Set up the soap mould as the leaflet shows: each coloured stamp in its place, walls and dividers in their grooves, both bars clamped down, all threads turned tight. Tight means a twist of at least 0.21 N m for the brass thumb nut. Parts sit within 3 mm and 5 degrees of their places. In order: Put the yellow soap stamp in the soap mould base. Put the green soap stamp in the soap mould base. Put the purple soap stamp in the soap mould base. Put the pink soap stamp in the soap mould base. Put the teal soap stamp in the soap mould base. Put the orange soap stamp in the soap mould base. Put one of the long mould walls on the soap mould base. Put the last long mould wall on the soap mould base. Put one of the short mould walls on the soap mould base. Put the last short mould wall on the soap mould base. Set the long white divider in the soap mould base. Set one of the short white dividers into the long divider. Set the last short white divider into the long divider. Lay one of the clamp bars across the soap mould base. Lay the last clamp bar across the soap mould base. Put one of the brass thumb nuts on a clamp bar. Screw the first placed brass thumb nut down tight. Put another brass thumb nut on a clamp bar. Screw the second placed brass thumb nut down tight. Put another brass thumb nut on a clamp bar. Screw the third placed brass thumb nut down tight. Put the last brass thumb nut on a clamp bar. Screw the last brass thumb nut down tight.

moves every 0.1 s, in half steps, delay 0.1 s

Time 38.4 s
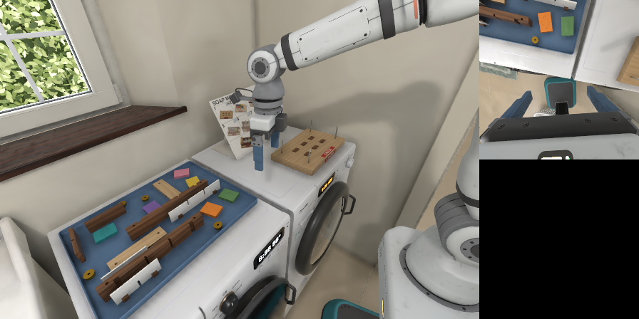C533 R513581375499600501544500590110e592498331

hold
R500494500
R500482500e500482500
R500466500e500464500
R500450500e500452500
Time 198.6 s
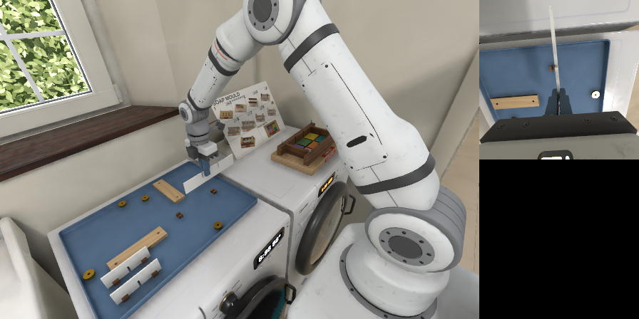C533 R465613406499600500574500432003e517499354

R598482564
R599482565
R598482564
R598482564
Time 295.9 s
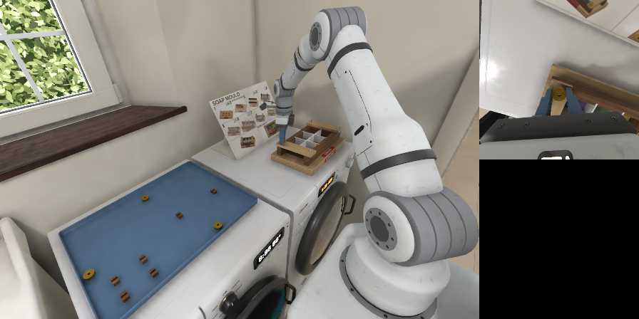C533 R540619466499600500540500592026e552513387

R501500498498614499500
R501500498500616497500
R501500498500616497500
R501500498498616499500
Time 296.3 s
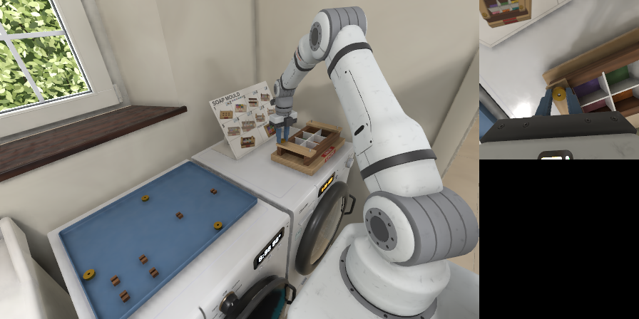C533 R540619466500600500594500535026e552513387

R501500498498616499500
R501500498498616499500
R501500498500614497500
R500500497500614497500
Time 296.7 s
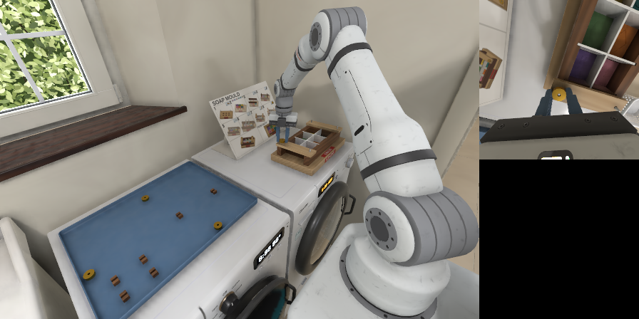C533 R540619466499600500590501456026e552513387

R500500497500616497500
R500500497498616499500
R500500497498616499500
R500500497498616499500
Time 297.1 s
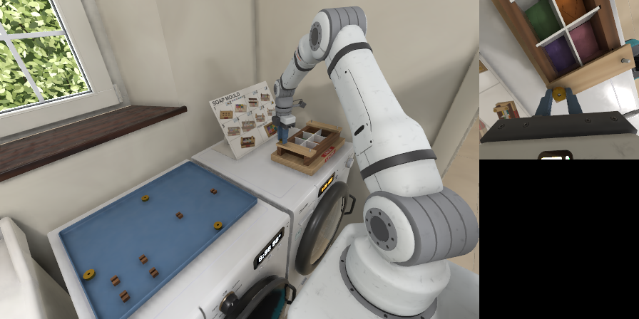C533 R540619466500600500531500405026e552513387

R498500499498616499500
R500500500498614499500
R500500500498614499500
R500500500498616499500
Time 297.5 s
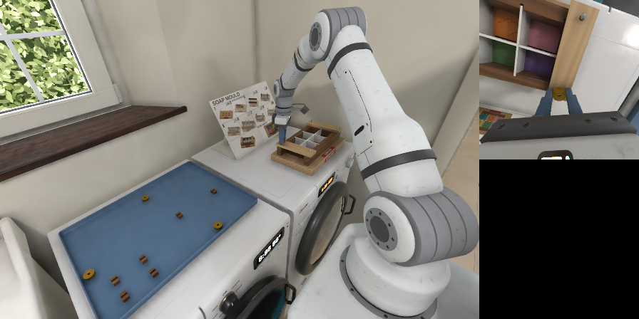C533 R540619466500600500453500412026e552513387

R500500500501616498500
R500500500501592498500
R500500500500548500500
hold
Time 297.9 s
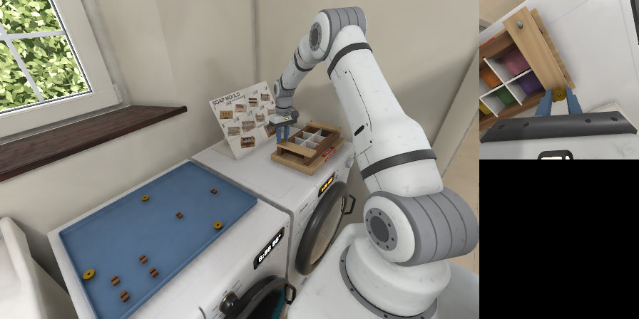C533 R540619466500600500407500463026e552513387

hold
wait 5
R500500500500500500510
R500500500500500500508
hold
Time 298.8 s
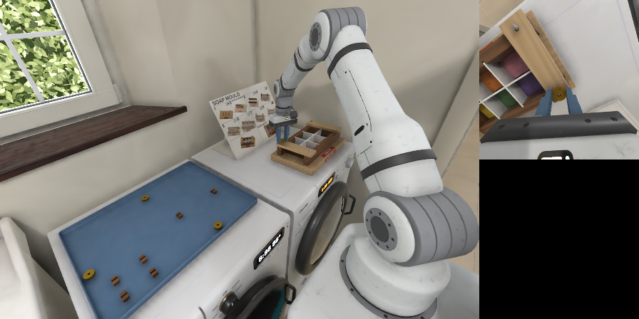C533 R540619466500600500407500464026e552513387

hold
R500500500500476500500
R500500500500434500500
R500500500500400500500
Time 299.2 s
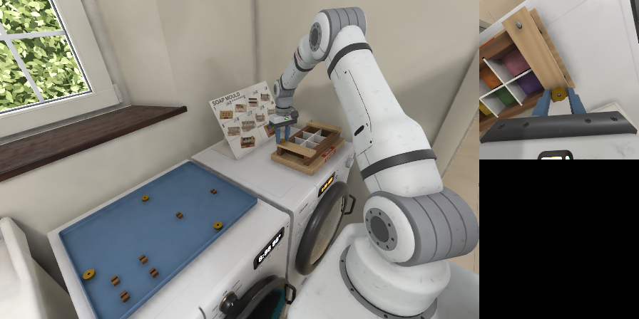C533 R540620466500600500411500454034e552513387

R500500500500386500500
R501500498500384500500
R501500498499384502500
R500498500499386502500
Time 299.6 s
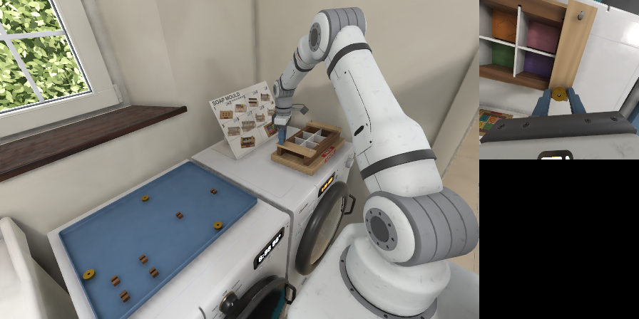C533 R540620466501600500470500405034e552513387

R500500500500386503500
R500500500500384503500
R500500500500384500500
R500498500500386500500
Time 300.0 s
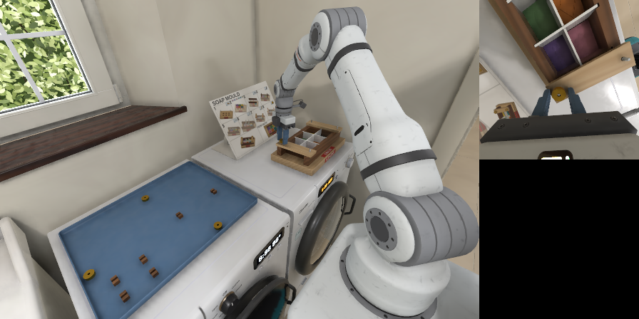C533 R540620466500600500548500412034e552513387

R498500499500386500500
R500500500499384502500
R500500500499384502500
R500500500499384502500
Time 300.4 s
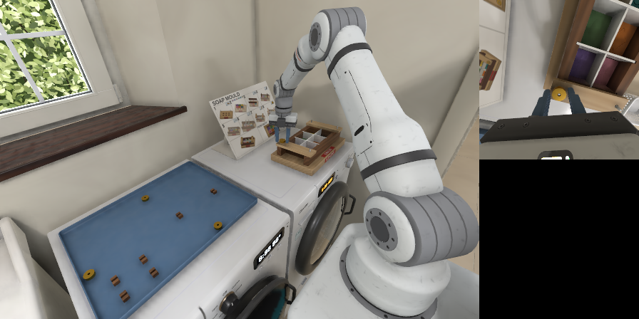C533 R540620466500600500596500473034e552513387

R501498498502386501500
R501498498502386501500
R500498500500384500500
R500500500499384502500
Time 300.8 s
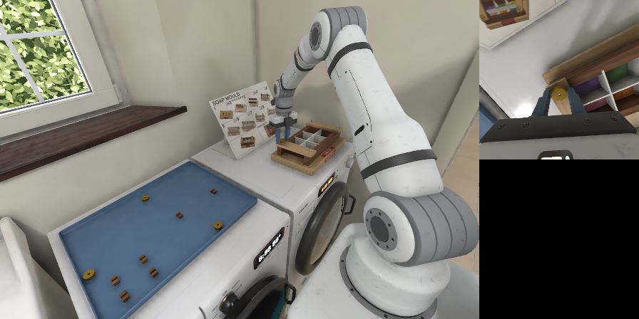C533 R540619466500600500586500551034e552513387

R500500500499384502500
R500500500500386500500
R500500500502384501500
R500500500502384501500
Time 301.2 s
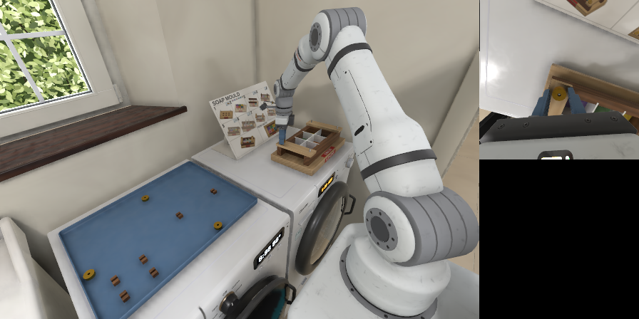C533 R540620466500600500523500597034e552513387

R501500498500386500500
R500498500500386500500
R500500500499384502500
R500500500499408502500
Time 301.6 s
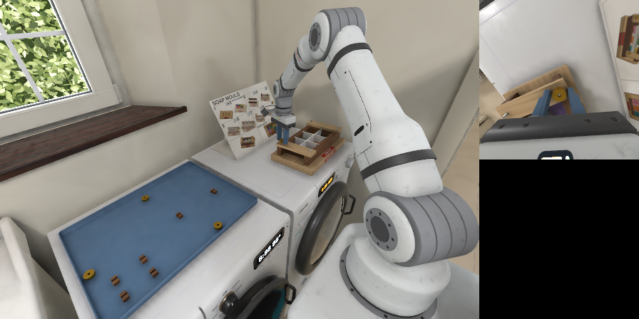C533 R540619466500600500446500584034e552513387

R501500498500452500500
hold
hold
R500500500500500500466
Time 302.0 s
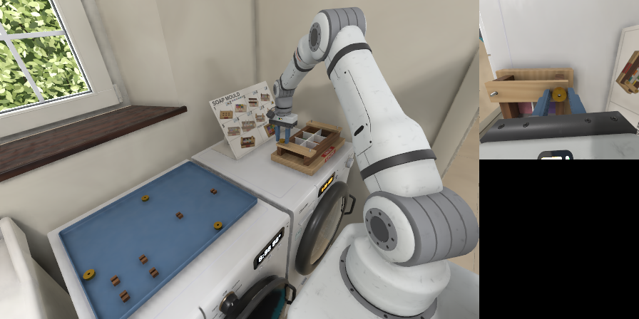C533 R540620466500600500422500563034e552513387

hold
hold
hold
hold
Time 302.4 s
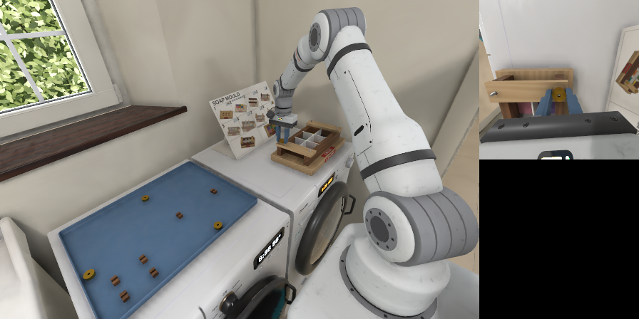C533 R540620466500600500422500563027e552513387

hold
R500498500500526500500
R500498500500570500500
R500498500500604500500
R500498500500616500500
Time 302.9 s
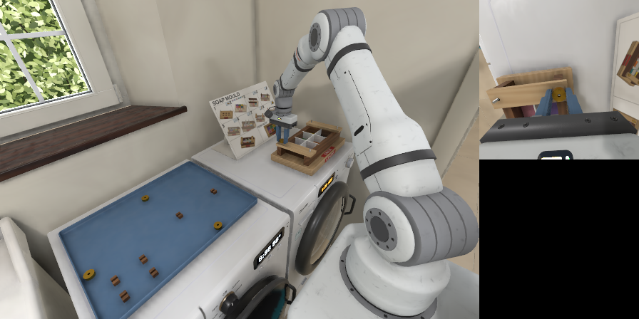C533 R540620466500600500437500578026e552513387

R501498498501618498500
R501498498500618497500
R501498498498618499500
R501498498500618500500
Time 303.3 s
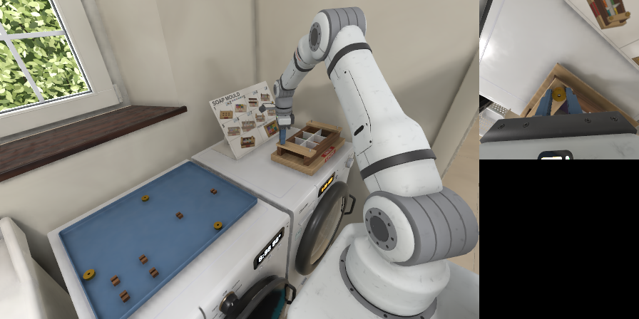C533 R540620466500600500513500599026e552513387

R501498498498618499500
R501498498498618499500
R501498498498618499500
R501498498500618497500
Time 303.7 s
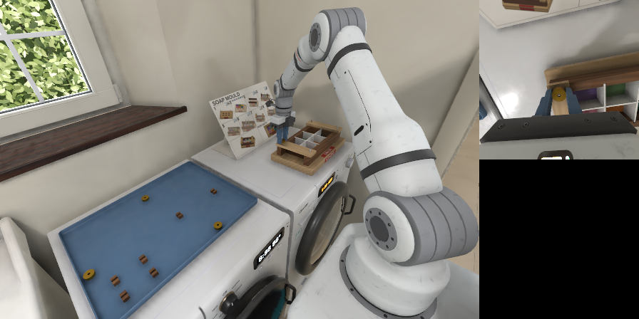C533 R540620466500600500582500558026e552513387

R501498498500618497500
R500498497500618497500
R500498497500618500500
R500498497501618498500
